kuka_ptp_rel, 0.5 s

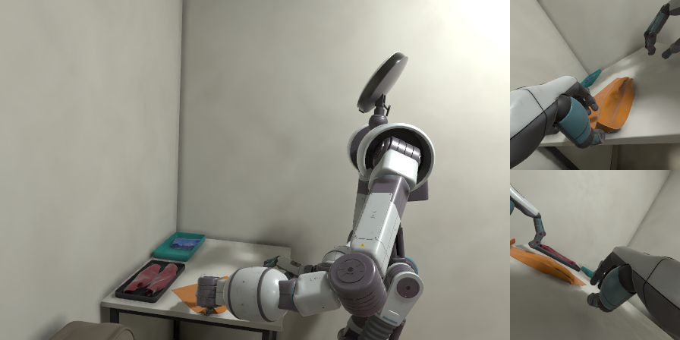R joints 8 16 -65 108 -78 -84 86, 429 46 54, 69 -21 -69, 66 -20 72, 20, tips 21 38 154, 30 78 155, 6 78 154. L joints 32 53 -43 85 -58 42 96, 622 262 35, 18 -40 -90, -38 82 -43, 46, tips 21 -25 153, 30 -91 154, 6 -91 154. Torso joints 553. Base. Camera 293 1400 704, 16 -98 -14, -98 -17 6

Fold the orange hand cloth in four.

R: GRIP(19.7)
L: PTP_REL {A1 1.96, A2 1.32, A3 -2.86, A4 1.03, A5 -3.74, A6 -1.03, A7 4.20}
L: GRIP(33.2)
L: SET_thumb({thumb_x 0.8, thumb_y -7.1, thumb_z 0.0})
L: SET_index({index_x 0.0, index_y 6.8, index_z 0.0})
L: SET_middle({middle_x 0.0, middle_y 8.3, middle_z 0.0})
